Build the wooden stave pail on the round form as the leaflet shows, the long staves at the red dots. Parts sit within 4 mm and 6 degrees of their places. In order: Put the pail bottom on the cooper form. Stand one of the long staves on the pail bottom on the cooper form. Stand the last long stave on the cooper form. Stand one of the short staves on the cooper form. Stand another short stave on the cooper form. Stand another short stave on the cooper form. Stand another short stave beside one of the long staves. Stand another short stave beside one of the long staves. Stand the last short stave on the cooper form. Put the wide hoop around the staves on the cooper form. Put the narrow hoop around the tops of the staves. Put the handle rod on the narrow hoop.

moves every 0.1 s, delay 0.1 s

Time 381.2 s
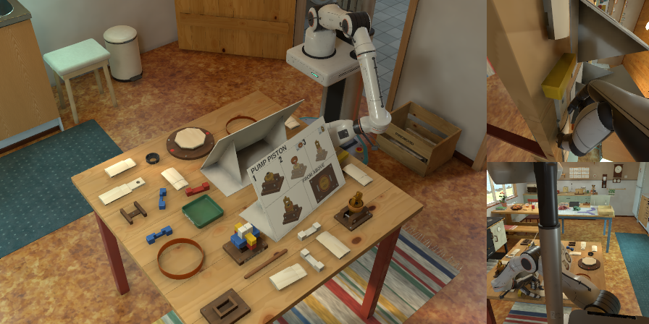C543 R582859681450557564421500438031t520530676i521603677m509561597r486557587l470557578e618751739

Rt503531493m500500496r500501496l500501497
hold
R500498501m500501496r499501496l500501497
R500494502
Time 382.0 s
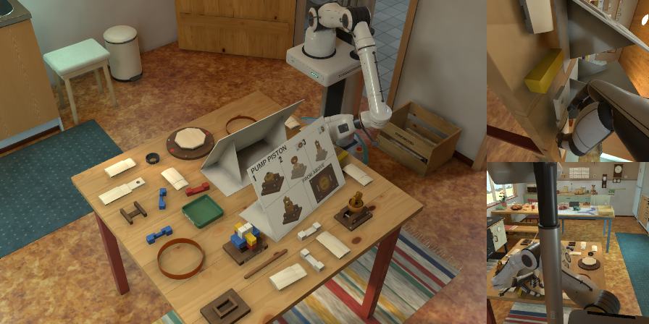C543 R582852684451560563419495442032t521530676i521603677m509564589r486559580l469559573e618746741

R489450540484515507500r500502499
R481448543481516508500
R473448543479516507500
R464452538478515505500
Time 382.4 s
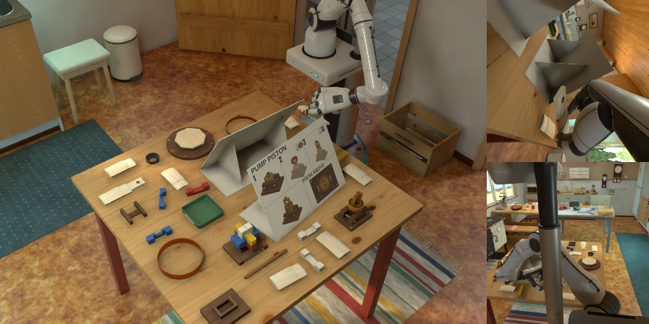C543 R576831701458572555410474465032t521530676i521603677m509564589r486561579l469560572e614725754

R456456532477514504500
R448461522475513503500
R444467512474513501500
R442475501474514501500
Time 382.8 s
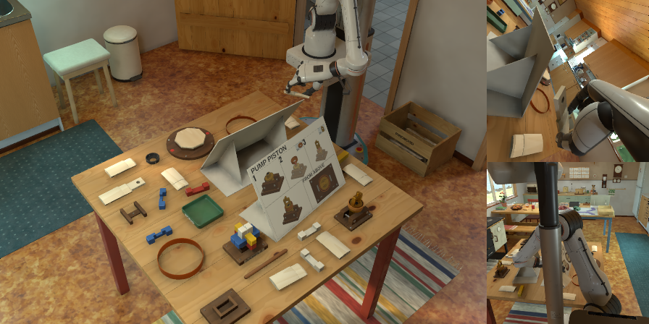C543 R560816711464586535407464492032t521530676i521603677m509564589r486561579l469560572e603705776

R440480493473515501500
R440487486473516502500
R438492483474517503500
R435499481475518504500
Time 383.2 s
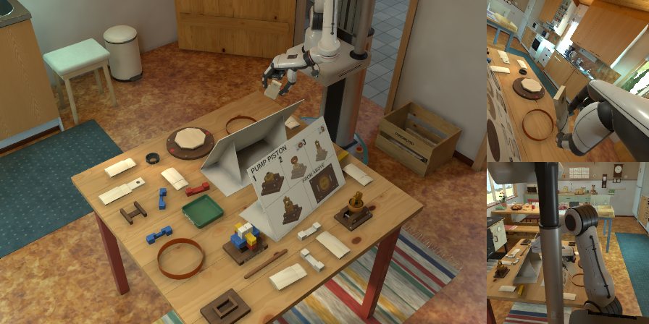C543 R531808706468595501410470532032t521530676i521603677m509564589r486561579l469560572e594701785

R434504482477518504500
R433512485479517504500
R433518488481516504500
R432524491483514503500
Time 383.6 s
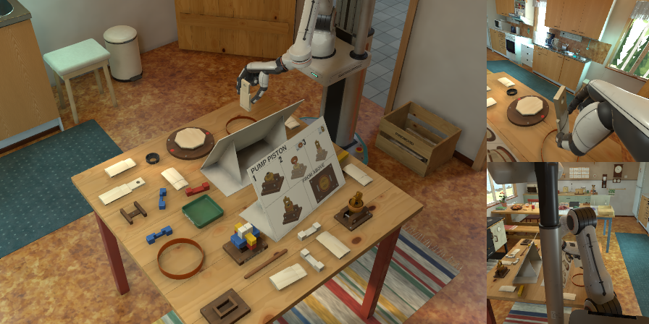C543 R502811697462590480424482563032t521530676i521603677m509564589r486561579l469560572e584705777

R433528494485511502500
R437532498487509502500
R443533500489506502500
R457530501492504501500
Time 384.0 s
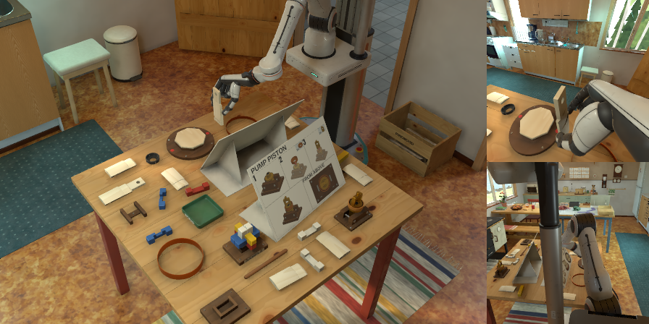C543 R473824694456585469436495577032t521530676i521603677m509564589r486561579l469560572e569716767

R470525502494502501500
R483518501
R493510501
R498503500
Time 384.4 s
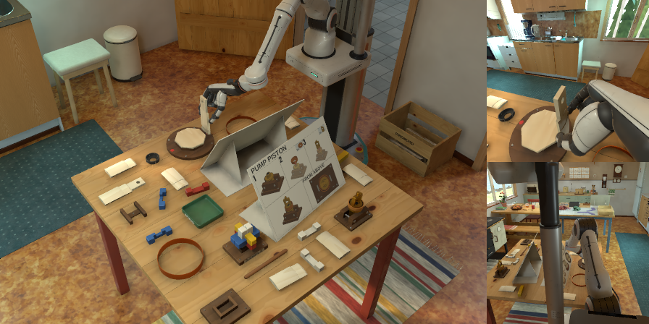C543 R462834694455582465438500578032t521530676i521603677m509564589r486561579l469560572e561724763

hold
R500500501
Rt501531492
hold
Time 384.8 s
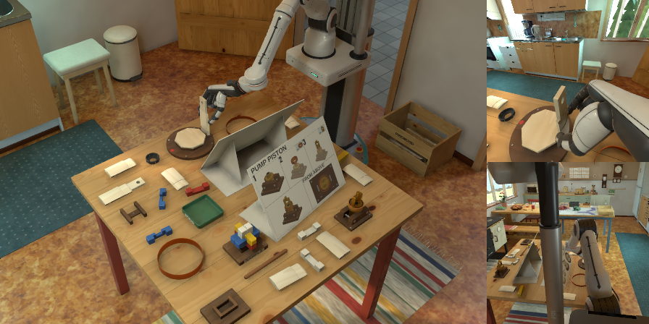C543 R461835694455582465438499578032t521530676i521603677m509564589r486561579l469560572e560724762

hold
hold
R501499502
hold
hold
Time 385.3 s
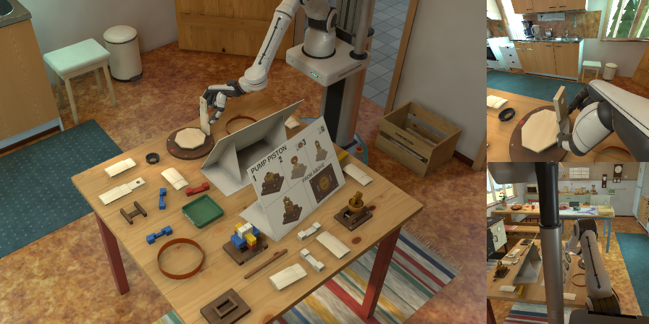C543 R461835694455582465438499578032t520530676i521603677m509564589r486561579l469560572e560724762

hold
R500499501
R499500500499500499500
R497502499498499499500
R497503499498498500500
R498503500499498500500
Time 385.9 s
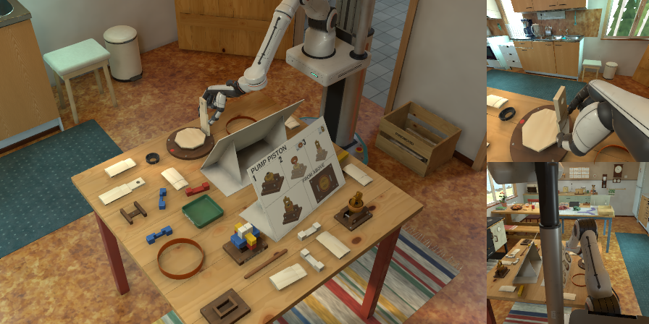C543 R461835693455582463438501578032t520530676i521603677m509564589r486561579l469560572e560725763

R499503501
R500503501
R500504501
R500504501
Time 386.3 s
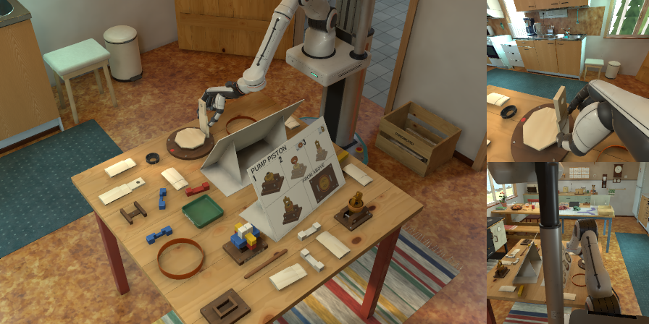C543 R460837693456581462436501577032t520530676i521603677m509564589r486561579l469560572e559725762

R500499502
hold
R500499501
hold
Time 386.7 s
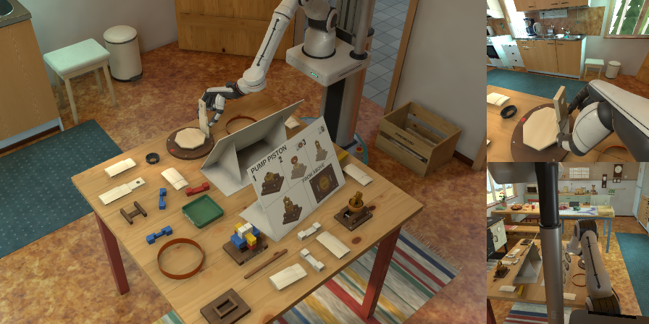C543 R460838693456581462436501577032t520530676i521603677m509564589r486561579l469560572e559726762

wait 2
Rt501523495i503477495
Rt500508499i501492499
Rt500499500i500501500
Rt500499500i500501500
Rt500499500i500502500
Rt500498500i500502500
Rt500494500i500505500m500499503r500499502l500499502
Rt501494500i500505500m500499508r500500505
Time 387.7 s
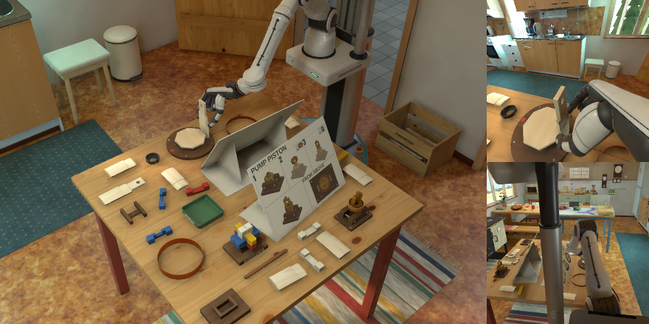C543 R460838692456581462436501577038t520527676i521607678m509564589r486561579l469560572e559726762

Rt501497500i500502500m500499508r500499506l501497507
Rm500500509r500495507l502496506
Ri501500500m500499508r500497508l501498507
Rm500499507l501499505
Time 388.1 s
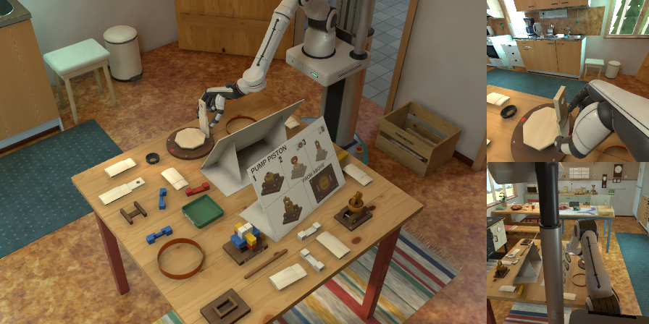C543 R460838692456581462436501577043t521522676i521610678m509563600r486557587l470555579e559726762

Rr500500503l500501504
R501499502501500499500r500500503l501500502
R502498503502500498500
R504498506505501494500l500500501
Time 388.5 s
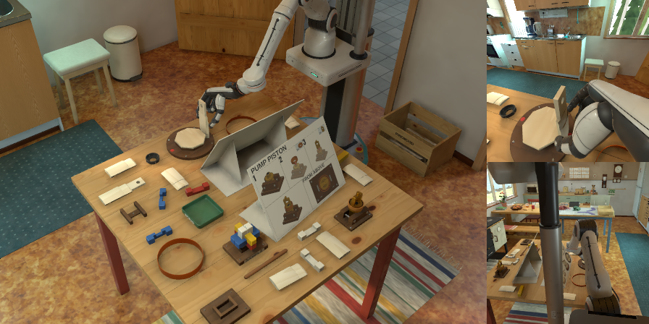C543 R461838693457582463436501577042t521523676i522610678m509562605r486557593l470556584e559726762

R506498508509502491500
R505500508509501490500
R503504507507500491500
R496511511504500494500
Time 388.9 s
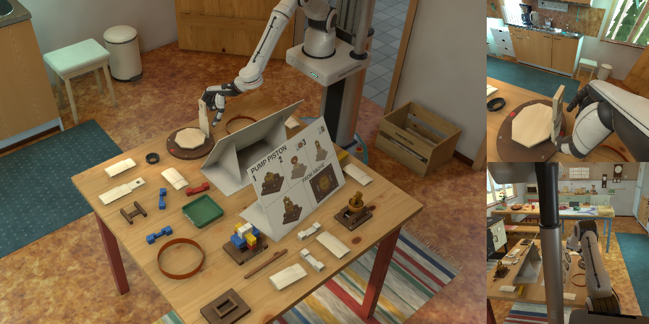C543 R463838696467591473438500578042t521523676i522610678m509562605r486557594l469556585e558726762

R490517514503500497500
R488520515502500498500
R489521513
R491519510
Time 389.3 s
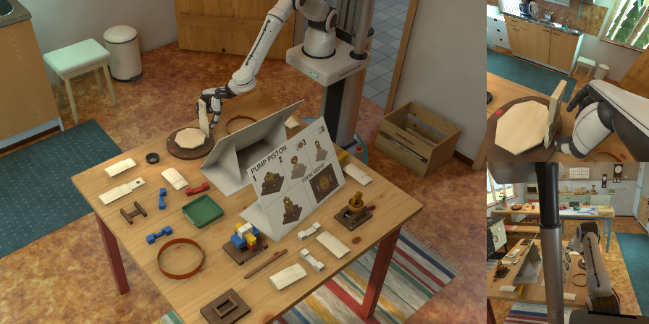C543 R459846701472593478438500578042t521523676i522610678m509562605r486557594l469556585e554730761

R493516508
R497508505
hold
hold
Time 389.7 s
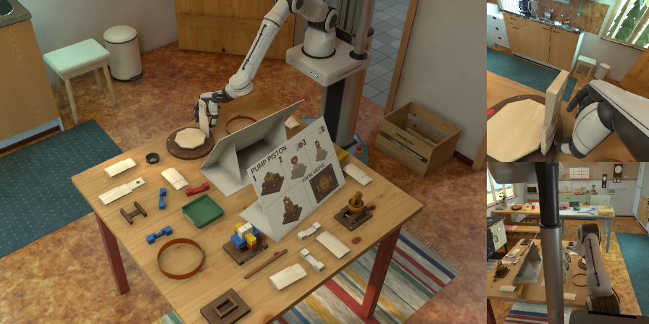C543 R457852704472593477438500578042t521523676i522610678m509562605r486557594l469556585e551733761

hold
R500499501
R498499500
R497499499
R497499498
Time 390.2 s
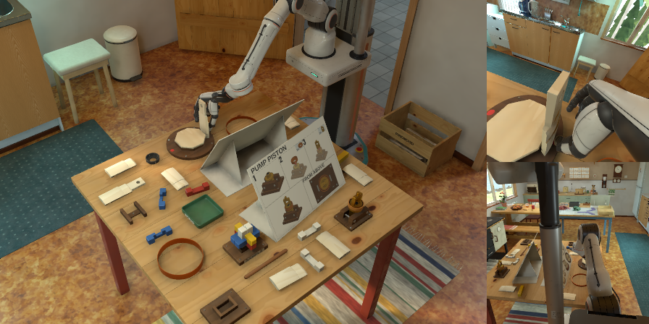C543 R456852704472593478438500578042t521523676i522610678m509562605r486557594l469556585e551733761

R497499498
R497499499
R496499499
R496498498
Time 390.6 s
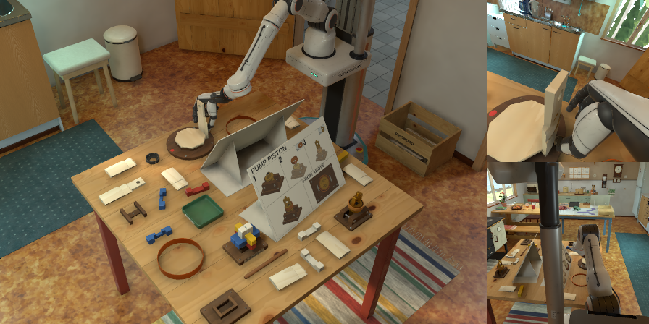C543 R455852703472593478438500578042t521523676i522610678m509562605r486557594l469556585e550735760

R497499498
Rt501500500
R500499501
R501499502
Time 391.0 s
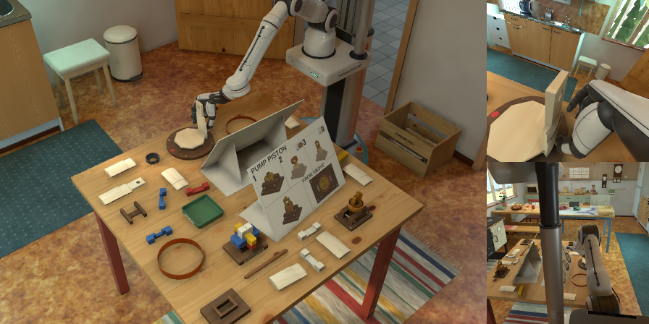C543 R454852702472593478438500578042t520523676i522610678m509562605r486557594l469556585e550736760

R503499503t502500500
R504499504t502500500
R505499505
R505499505t500500501
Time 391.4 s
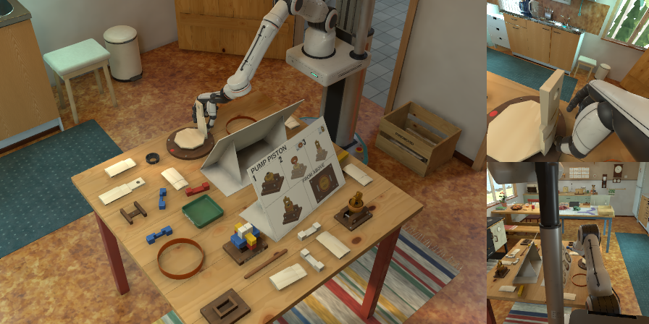C543 R455852703472593477438500578042t522523676i522610678m509562605r486557594l469556585e550735760

R504497503t499500500
R503495502
R502494502
R502494503
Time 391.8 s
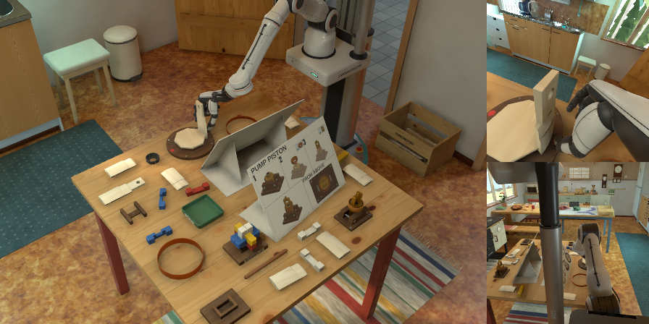C543 R457851704472593477438500578042t521523677i522610678m509562605r486557594l469556585e551733761

R501493503
R501493502
R501494502
R501494502
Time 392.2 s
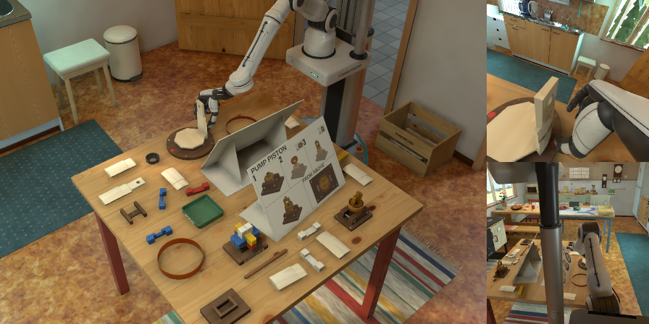C543 R457849704472593477438500578042t521523677i522610678m509562605r486557594l469556585e552731762

R501493502
R501493501
R501494501
R501493501
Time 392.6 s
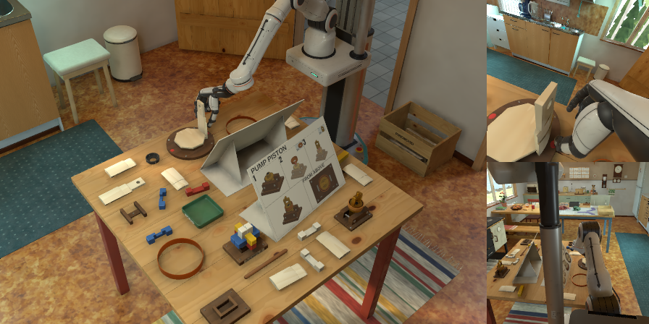C543 R457846705472593477438500578042t521523677i522610678m509562605r486557594l469556585e553730763

R501493502
R501493502
R501495502
hold
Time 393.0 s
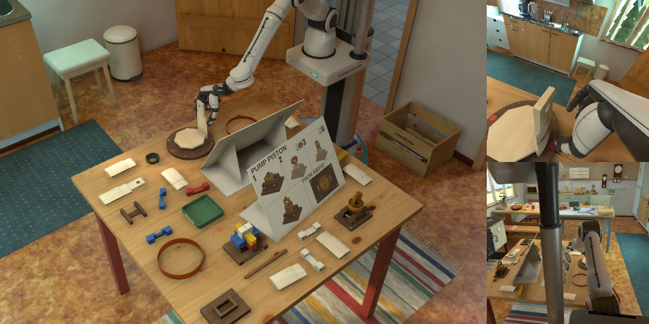C543 R458844705472593477438500578042t521523677i522610678m509562605r486557594l469556585e553728764

hold
R500495507501499500500
R499490514503499501500
R496482525505498502500
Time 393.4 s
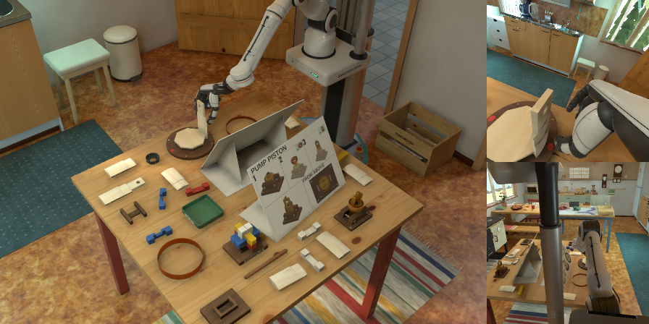C543 R458842707472594478437499578042t521523677i522610678m509562605r486557594l469556585e554727764

R494477535507497502500
R491471544510496503500
R488467550512495504500
R486465553514495505500
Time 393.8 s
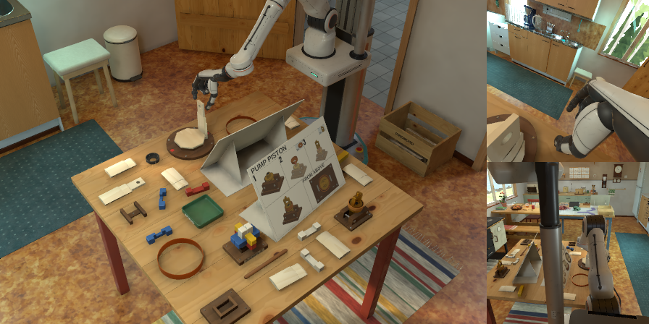C543 R454832723469594488433487573042t521523676i522610678m509562605r486557594l469556585e556719772

R484464554515495506500
R484465552515494506500
R483465553515494505500
R483465553515495505500
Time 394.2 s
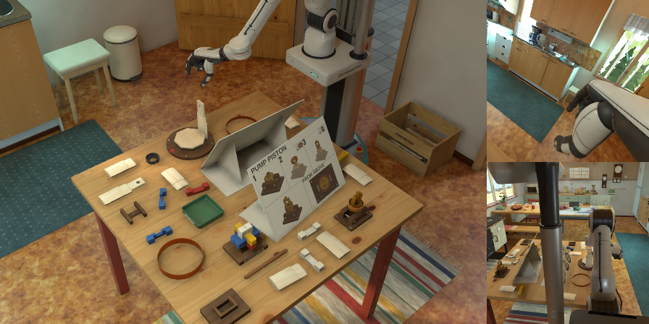C543 R447816747462593505428467561042t521523676i522610678m509562605r486557594l469556585e560710783

R484466551513496506500
R488470545510498505500
R490474539508499504500
R493483527505500503500
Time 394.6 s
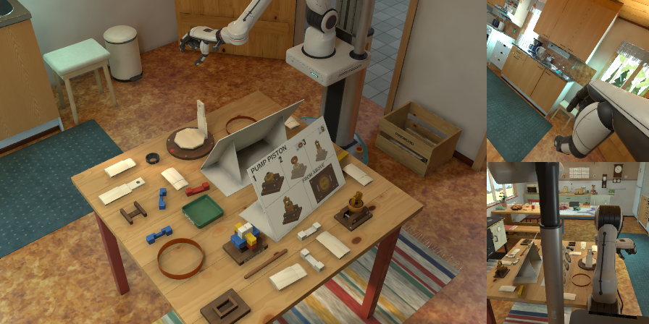C543 R441802769456588518427453550042t521523676i522610678m509562605r486557594l469556585e564704794

R496489518503500502500
R499494509
hold
hold
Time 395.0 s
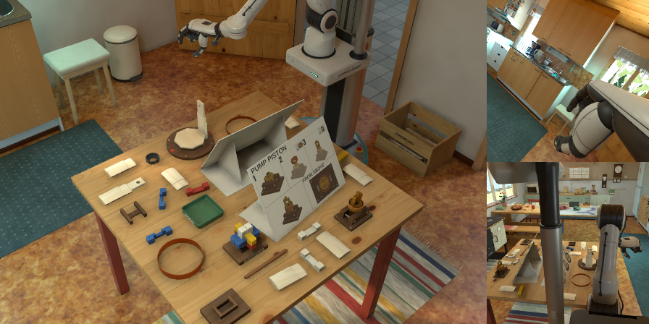C543 R439798776454586521428450548042t521523676i522610678m509562605r486557594l469556585e566702798

hold
B500499501
B500495506
B500490513
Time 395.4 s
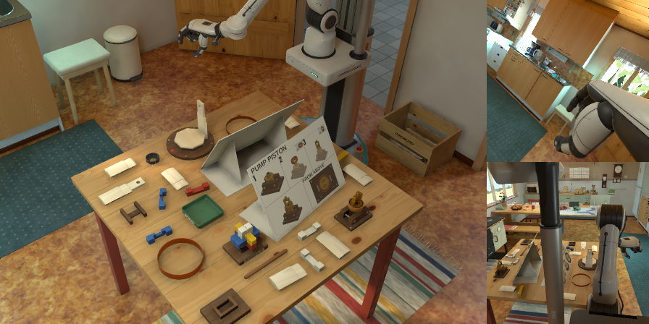C543 R439798775454586521428450548042t521523676i522610678m509562605r486557594l469556585e566702798

B500484520
B501479526
B501474532
B501469538
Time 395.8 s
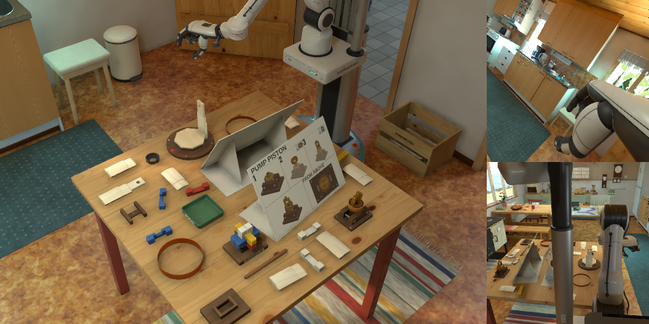C543 R438798770452586518425450542042t521523676i522610678m509562605r486557594l469556585e564702801

B501465544
B502461550
B502456556
B503452561
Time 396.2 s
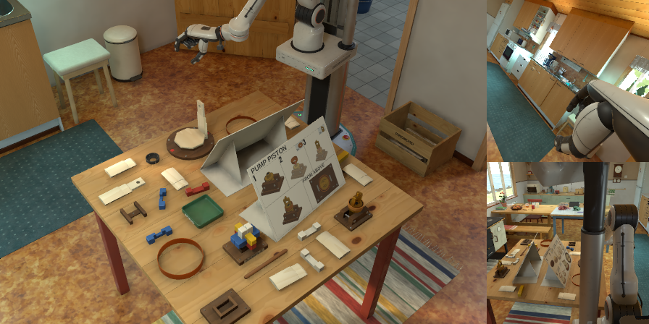C543 R437798758450586511420450531042t521523676i522610678m509562605r486557594l469556585e558702806

B503450564
B503446569
B503442572
B504439576
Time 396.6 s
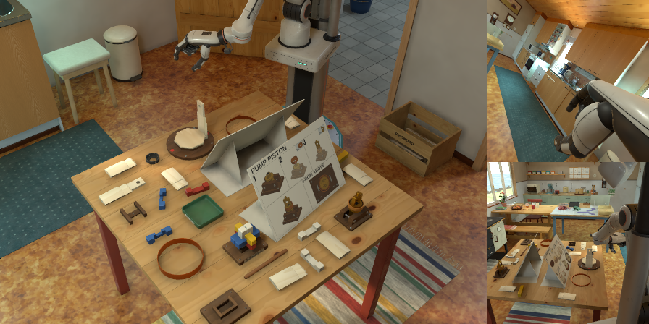C543 R439798742449586501415450514042t521523676i522610678m509562605r486557594l469556585e547702813

B505439577
R500500500 B505437580
R500500500500500501500 B505435582
B505436582
